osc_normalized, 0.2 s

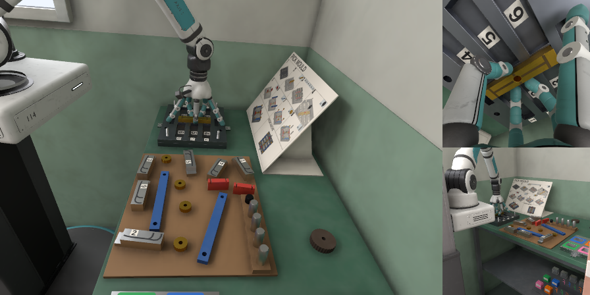R 465 339 41, -3 -2 -100, -13 99 -1, 27, tips 0 -22 145, 96 -31 143, 13 17 145, -14 17 145, -97 -32 142. Base. Camera 601 -517 502, -3 83 -56, 99 9 8

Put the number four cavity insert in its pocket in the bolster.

[-0.003, -0.010, 0.024, -0.001, 0.001, 0.014, 0.65, 0.000, 0.000, 0.000, 0.000, 0.000, 0.000, 0.000, 0.000, 0.000, 0.000, 0.000, 0.000, -0.013, -0.001, -0.006, 0.000, 0.000, 0.000]
